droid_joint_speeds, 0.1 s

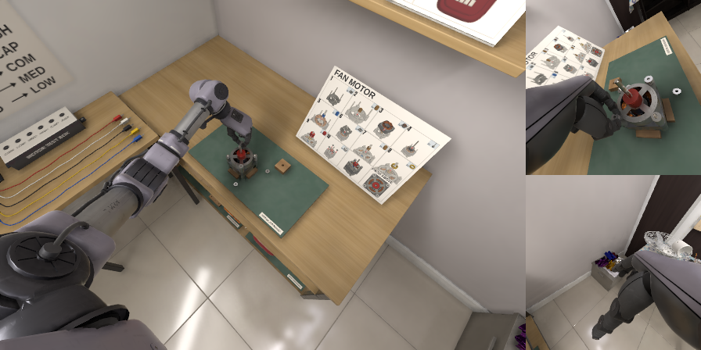R joints -3 7 135 -21 -100 66, 402 -363 246, 31 13 -94, 38 -92 0, 96, tips 15 -12 123, 26 105 124, 5 106 125, -16 106 122, -40 102 103. L joints 25 34 69 66 -87 -73, 519 445 101, 0 1 -100, -46 89 1, 0, tips 15 -38 123, 21 -55 124, 5 -44 67, -11 -40 59, -27 -38 54. Torso joints 480. Base. Head 43 63. Camera 205 43 833, 33 31 -89, 68 -73 0

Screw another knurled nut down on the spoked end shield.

[-0.01, 0.01, 0.00, 0.01, 0.00, 0.01, 0.00, 0.000, 0.000, 0.000, 0.000, 0.000, 0.000, 0.000, 0.000, 0.000, 0.000, 0.000, 0.000, 0.000, 0.000, 0.000, 0.90, -0.32, -1.30, -0.64, -0.84, -1.85, 1.00, 0.000, 0.000, 0.000, -0.001, -0.015, 0.016, 0.000, 0.000, -0.018, -0.001, -0.003, -0.009, 0.000, -0.011, -0.013, 0.000, 0.000, 0.000, 0.00, 0.00, 0.00]
